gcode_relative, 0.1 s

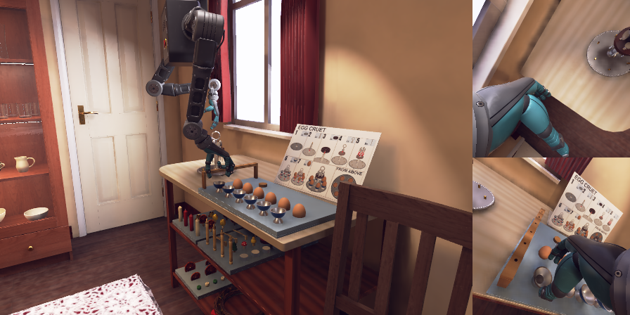R 58 -457 97, -1 1 -100, 99 11 -1, 61, tips 15 9 125, 24 85 126, 6 85 125, -10 40 66. L 143 242 243, -70 11 -71, -71 5 70, 96, tips 15 12 123, 21 -106 124, 4 -106 125, -13 -107 122. Base. Camera -224 -1690 436, 27 94 -21, 96 -28 -1

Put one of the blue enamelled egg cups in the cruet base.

T1 G91 G1 X0.2 Y-0.1 Z-3.7 A0.0 B0.0 C0.0 S59.0
T1 M100 (thumb) -1.0 -4.8 0.0
T1 M100 (index) -0.9 1.5 -0.1
T1 M100 (ring) 0.0 1.0 2.0
